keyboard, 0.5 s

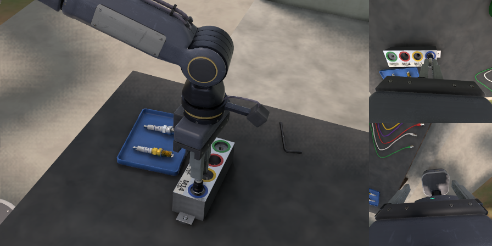R -462 471 500, 0 100 0, -96 0 -28, 110. L 48 648 663, 0 100 -1, -46 -1 -89, 9. Camera 751, 2 64 77, 100 -3 0

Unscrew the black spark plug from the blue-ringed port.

L> f3 e17 z15
